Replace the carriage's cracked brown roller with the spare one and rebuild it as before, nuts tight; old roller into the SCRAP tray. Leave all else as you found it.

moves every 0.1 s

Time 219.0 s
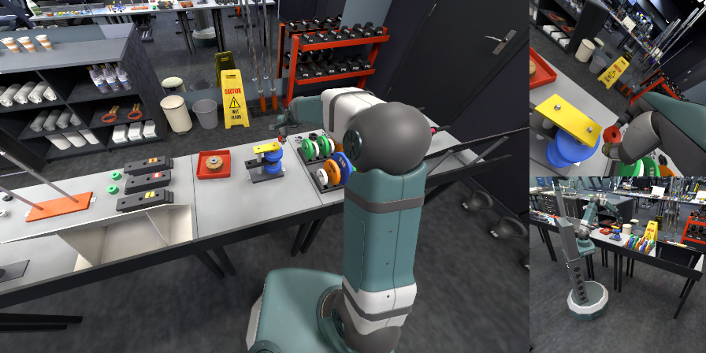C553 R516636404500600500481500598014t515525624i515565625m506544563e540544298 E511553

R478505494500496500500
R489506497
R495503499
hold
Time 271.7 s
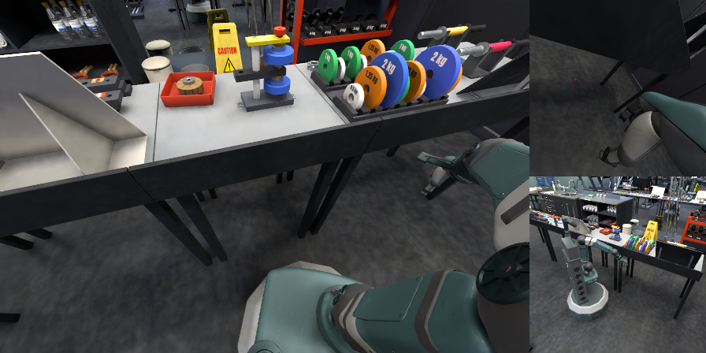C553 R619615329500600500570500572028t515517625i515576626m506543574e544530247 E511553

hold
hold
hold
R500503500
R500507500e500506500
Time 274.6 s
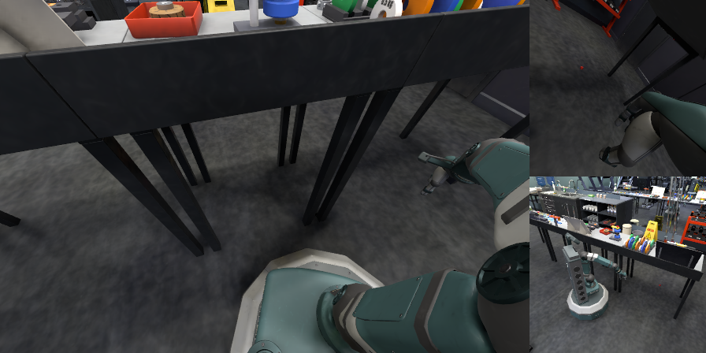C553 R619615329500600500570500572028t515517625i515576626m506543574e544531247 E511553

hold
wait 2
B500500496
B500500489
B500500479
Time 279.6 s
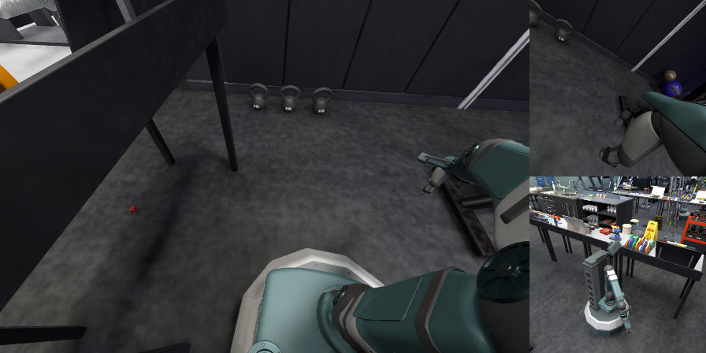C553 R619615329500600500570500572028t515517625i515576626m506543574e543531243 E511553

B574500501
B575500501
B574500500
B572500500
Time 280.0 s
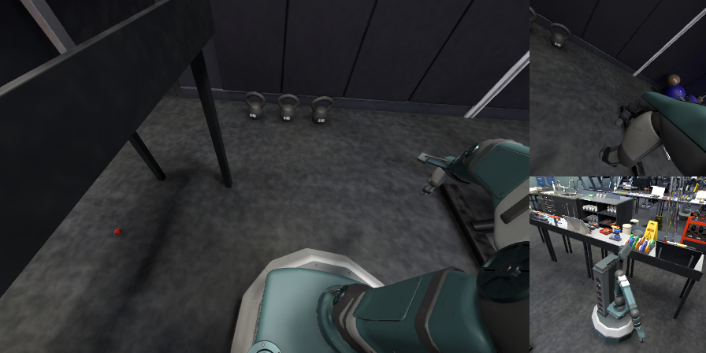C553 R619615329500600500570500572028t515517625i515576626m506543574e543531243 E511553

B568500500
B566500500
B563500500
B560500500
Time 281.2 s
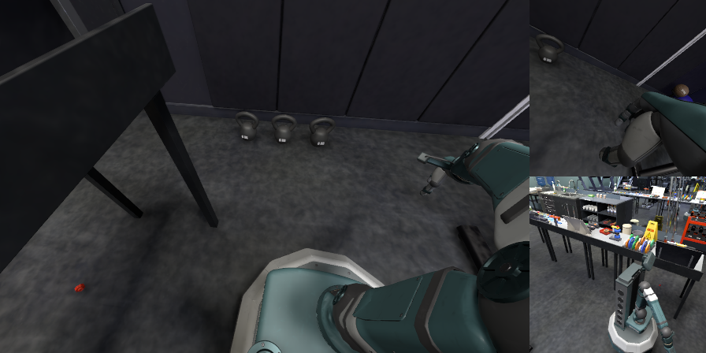C553 R619615329500600500570500572028t515517625i515576626m506543574e544531246 E511553

B509500500
B504500501
B501500504
B499500511
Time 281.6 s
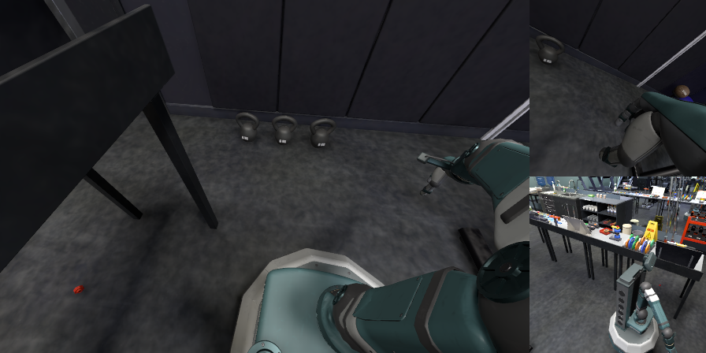C553 R619615329500600500570500572028t515517625i515576626m506543574e544531247 E511553

B499500519
B500500526
B501500532
B500500538
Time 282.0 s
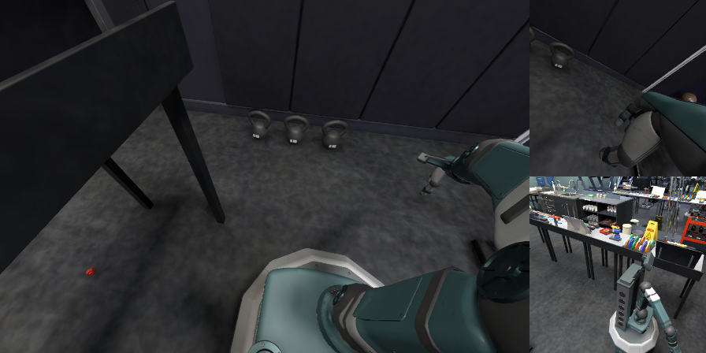C553 R619615329500600500570500572028t515517625i515576626m506543574e544531247 E511553

B500500545
B500500551
R499500501 B500500557
B500500561
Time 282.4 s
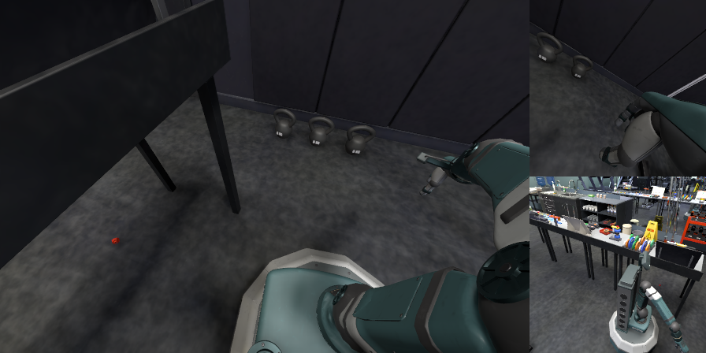C553 R619615330500600500570500572028t515517625i515576626m506543574e544531247 E511553

B500500566
B500500570
B500500574
B500500578
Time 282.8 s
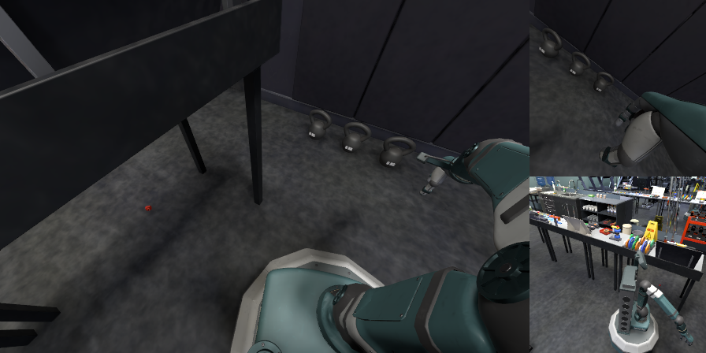C553 R619615330500600500570500572028t515517625i515576626m506543574e544531247 E511553

B500500581
B500500583
B500500585
B500500586
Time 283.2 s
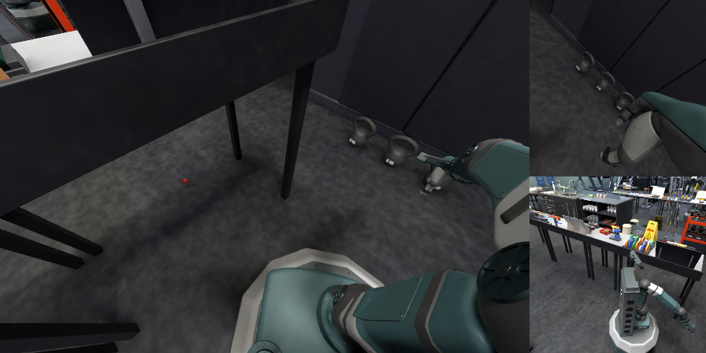C553 R619615330500600500570500572028t515517625i515576626m506543574e544531247 E511553

B500500587
B500500586
B500500585
B500500584
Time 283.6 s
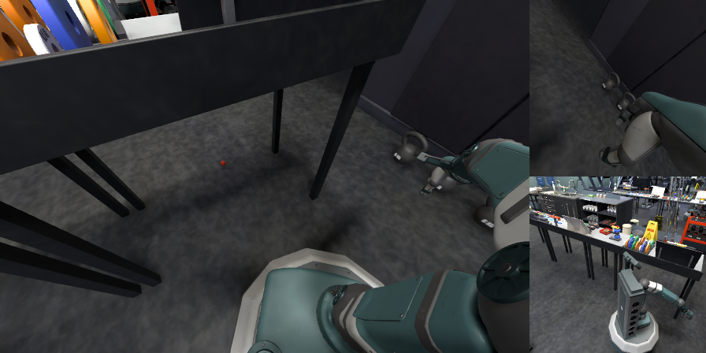C553 R619615330500600500570500572028t515517625i515576626m506543574e544531247 E511553

B500500583
B500500580
B500500577
B500500573
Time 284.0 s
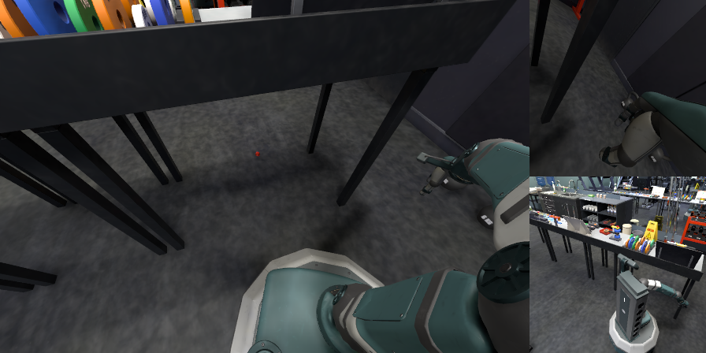C553 R619615330500600500570500572028t515517625i515576626m506543574e544531247 E511553

B500500570
B500500565
B500500560
B500500555
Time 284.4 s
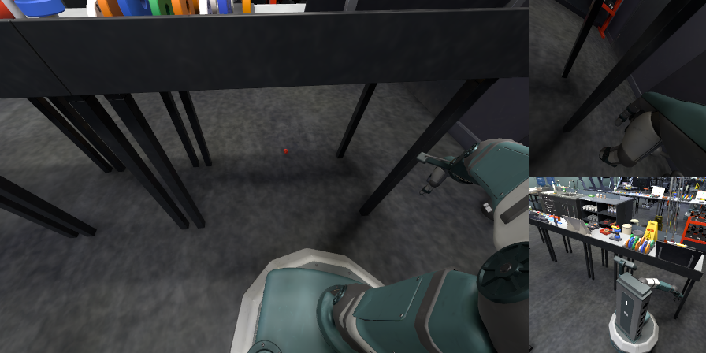C553 R619615330500600500570500572028t515517625i515576626m506543574e544531247 E511553

B500500549
B500500543
R500500500 B500500537
B500500530
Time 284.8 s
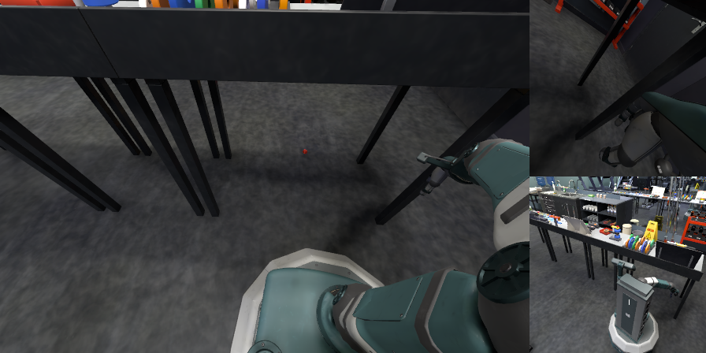C553 R619615329500600500570500572028t515517625i515576626m506543574e544531247 E511553

B500500523
R500500500 B500500517
R501500500 B500500510
hold
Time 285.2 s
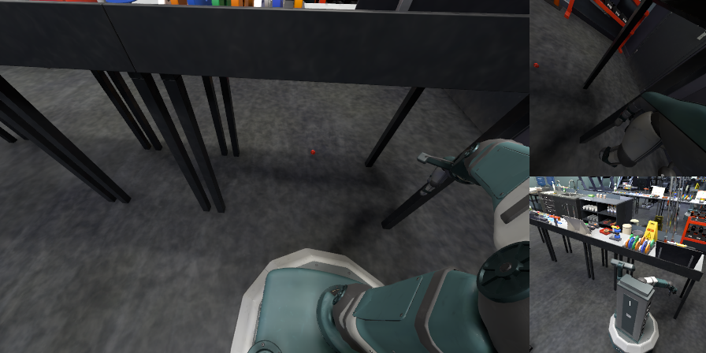C553 R619615329500600500570500572028t515517625i515576626m506543574e544531247 E511553

hold
hold
R498508505500499500500
R495517510500497500500
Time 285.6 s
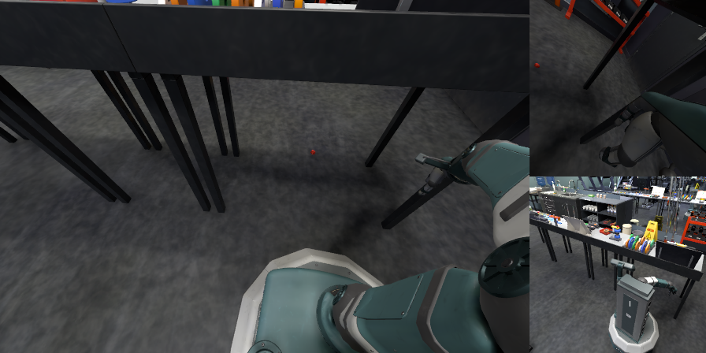C553 R619617331500600500569500572028t515517625i515576626m506543574e545531248 E511553

R492530517500495500500
R489538524500494500500
R487544527500493500500
R486545528501493500500
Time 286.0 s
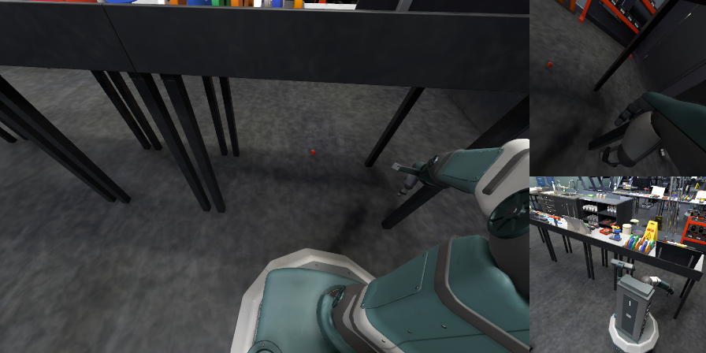C553 R614634340500600499562501579028t515517625i515576626m506543574e553531257 E511553

R486546529501493500500
R485547530501493500500
R485546530501493500500
R485546530501493500500
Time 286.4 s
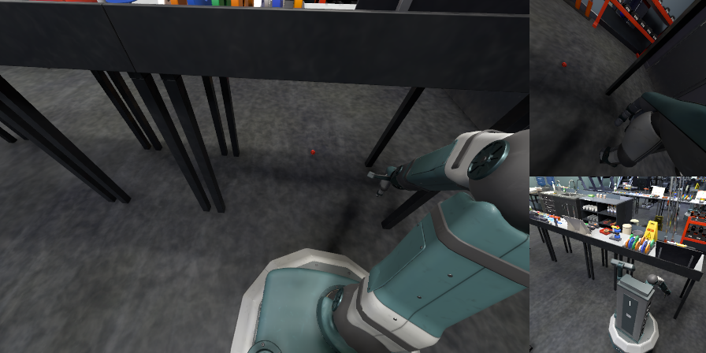C553 R609654352500600500554500584028t515517625i515576626m506543574e563535274 E511553

R485545530501493500500
R483544531500493500500
R482543533501493500500
R480541534501493500500
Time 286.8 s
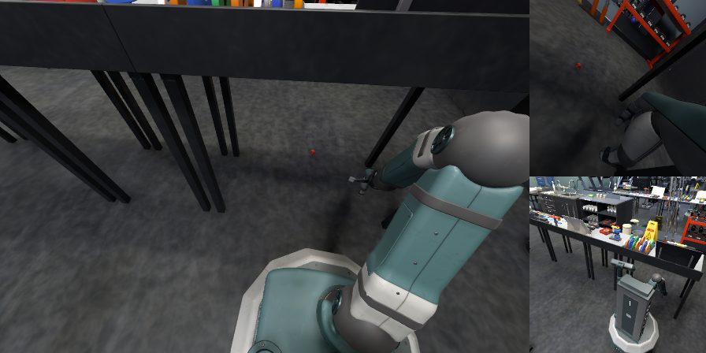C553 R602672365500600499545500589028t515517625i515576626m506543574e570544293 E511553

R479539535501493500500
R477538536501493500500
R476537536501492500500
R475536537500492500500
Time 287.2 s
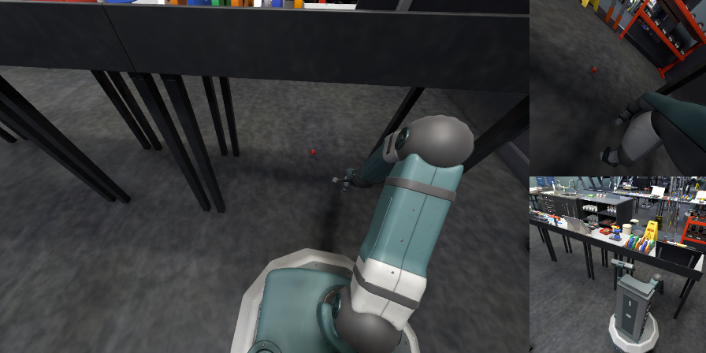C553 R593689380500600499534500594028t515517625i515576626m506543574e571557310 E511553

R475535537501493500500
R475535537501493500500
R476535537501494500500
R476534537501494500500
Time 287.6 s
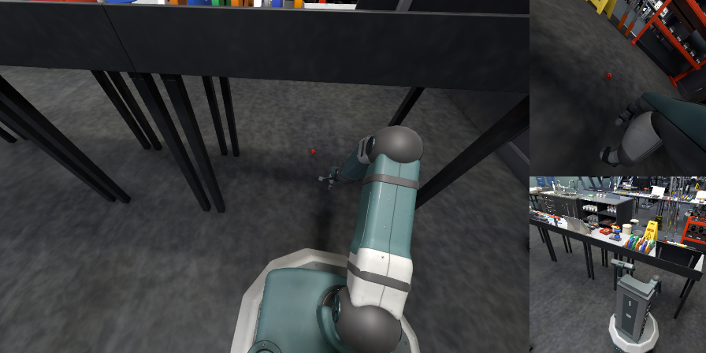C553 R583704396500600499525500597028t515517625i515576626m506543574e568573323 E511553

R476534536501494500500
R477532534501495500500
R482525527501496500500
R488517519500497500500
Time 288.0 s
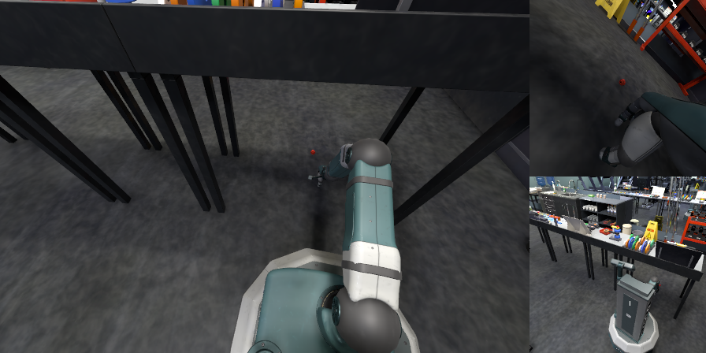C553 R575716408500600500518500598028t515517625i515576626m506543574e564589331 E511553

R493508510
hold
R499499500501500500500
hold
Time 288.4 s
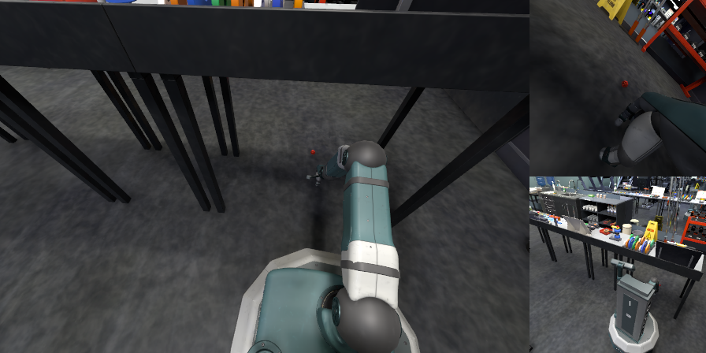C553 R573717410500600500517500598028t515517625i515576626m506543574e563592332 E511553

R500500500
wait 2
R501500500 B503500501
B511500501
B524500500
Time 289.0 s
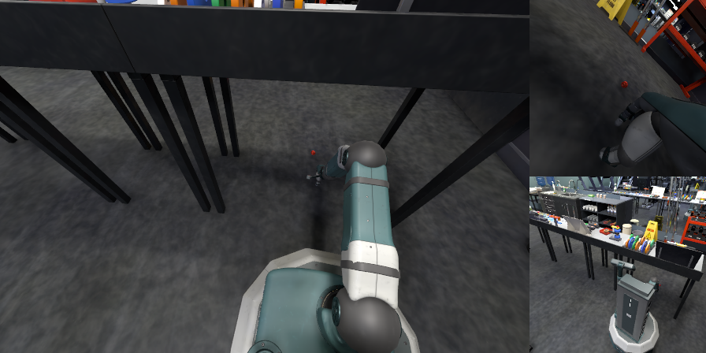C553 R574717410500600500518500598028t515517625i515576626m506543574e563592332 E511553

B536500500
B547500500
B555500500
B561500500
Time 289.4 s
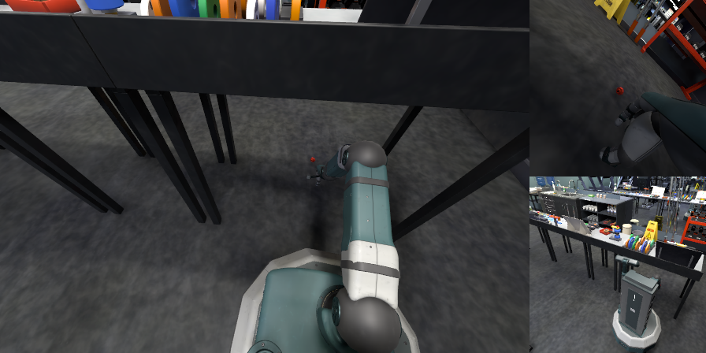C553 R574717410500600500518500598028t515517625i515576626m506543574e563592332 E511553

B565500500
B566500500
B564500500
B559500500
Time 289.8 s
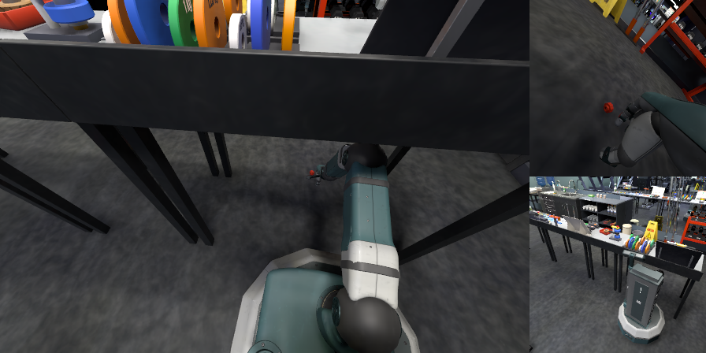C553 R574717410500600500518500598028t515517625i515576626m506543574e563592332 E511553

B553500500
B544500500
B533500500
B521500499
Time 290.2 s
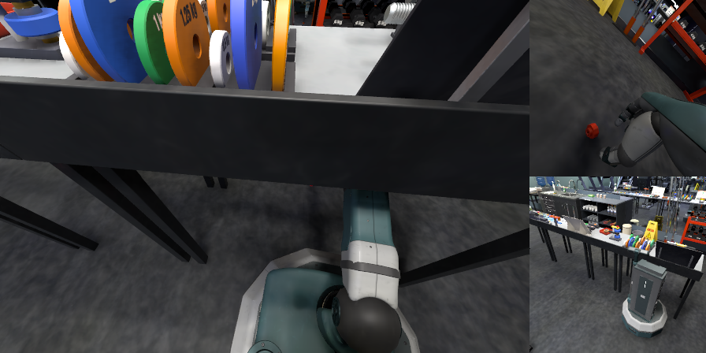C553 R574717409500600500518500598028t515517625i515576626m506543574e563592332 E511553

B509500499
hold
hold
hold
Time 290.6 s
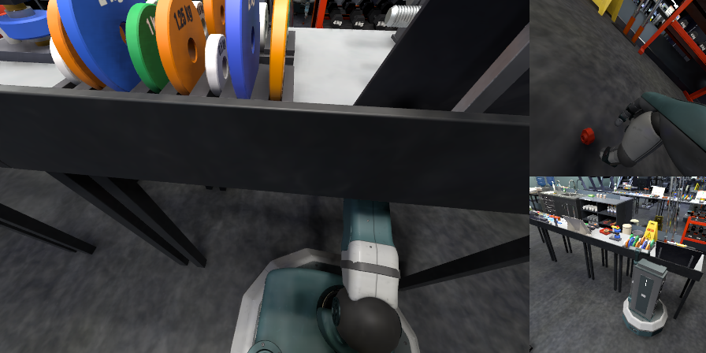C553 R574717410500600500518500598028t515517625i515576626m506543574e563592332 E511553

hold
R496507498500499500500
R492515496
R491523496500499500500
